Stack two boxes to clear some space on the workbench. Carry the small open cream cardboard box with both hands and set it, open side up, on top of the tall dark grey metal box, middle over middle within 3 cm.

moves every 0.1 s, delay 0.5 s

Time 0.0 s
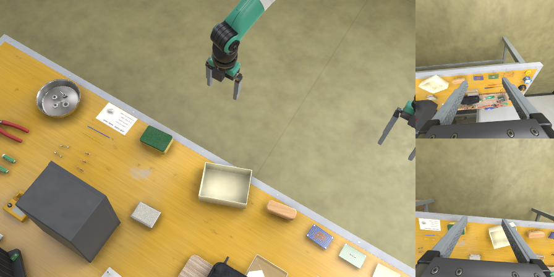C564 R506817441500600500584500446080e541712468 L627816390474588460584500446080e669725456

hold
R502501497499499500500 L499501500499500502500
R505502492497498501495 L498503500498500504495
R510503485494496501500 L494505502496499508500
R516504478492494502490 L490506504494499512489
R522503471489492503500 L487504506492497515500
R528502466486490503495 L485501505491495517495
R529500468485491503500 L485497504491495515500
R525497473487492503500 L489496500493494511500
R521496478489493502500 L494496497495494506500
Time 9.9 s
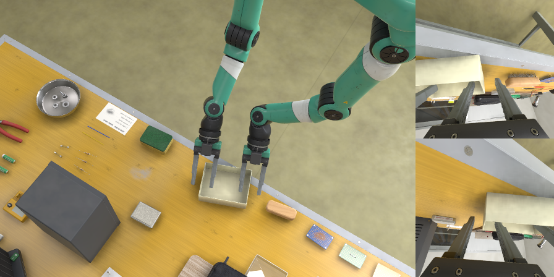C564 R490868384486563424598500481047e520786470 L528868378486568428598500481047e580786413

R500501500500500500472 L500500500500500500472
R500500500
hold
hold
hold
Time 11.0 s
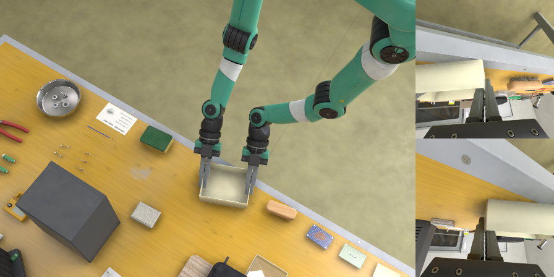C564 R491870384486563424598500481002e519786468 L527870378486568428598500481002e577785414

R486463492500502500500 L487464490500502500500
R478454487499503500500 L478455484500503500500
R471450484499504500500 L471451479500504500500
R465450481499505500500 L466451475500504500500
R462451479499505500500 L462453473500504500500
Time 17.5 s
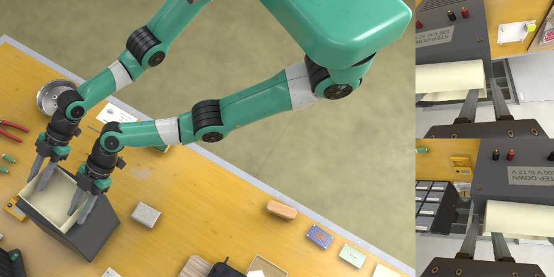C564 R380808361452564439579501438024e456756435 L409808339455568442579500438024e496755382

R505469506488500509500 L505470506487500510500
R507465510487500510500 L508465509485500512500
R513464517486500511500 L513464516484499512500
R519465524486500511500 L519464523484499513500
R526469533487500510500 L525468533485499511500
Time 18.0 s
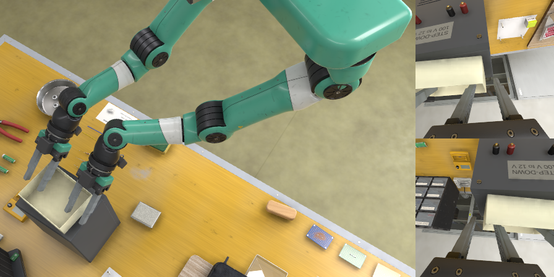C564 R380804362450558436579500438040e458759437 L409804340451562438579500438040e499758383

R530475539489500508500 L531474539488500509500
R531483540492500506500 L531482540492500506500
R529489536 L529489536495500504500
R523494529498500502500 L523494529
R516497521499500501500 L517498521498499501500
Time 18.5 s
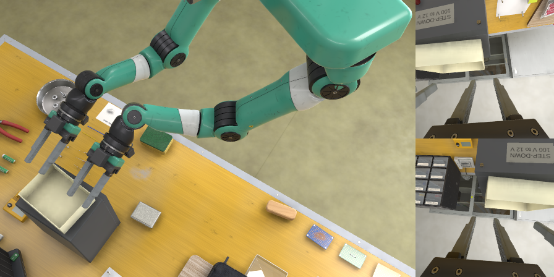C564 R385788369442536427579500438040e469773447 L415789346443537427579501438040e509769389

R509499512 L510499513
R504500505
hold
hold
hold
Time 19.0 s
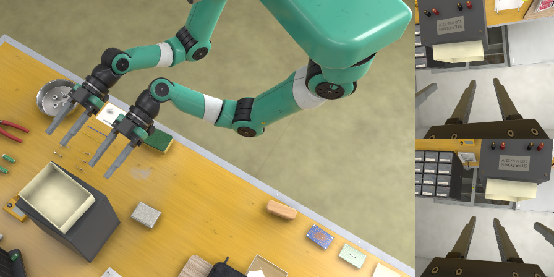C564 R398782385440525424578500438040e484783460 L427782362440525424578500438040e522777396

hold
hold
hold
hold
hold
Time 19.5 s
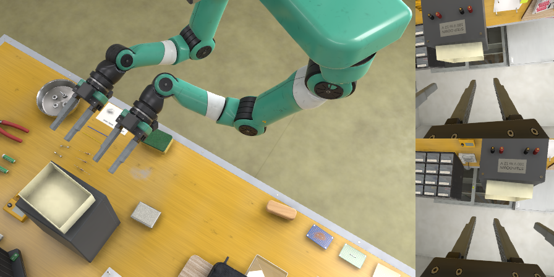C564 R400782387440525424579500438040e487784462 L429782365441525423579500439040e523778398

hold
hold
hold
hold
hold
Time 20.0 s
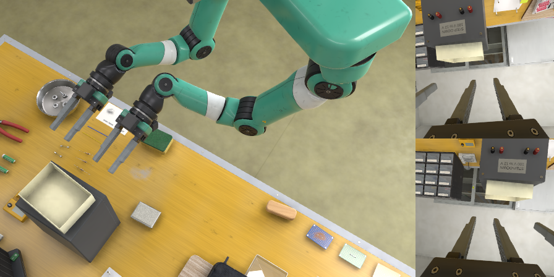C564 R400782387440525424579500438040e487784462 L429782365441525423579500439040e523778398

done
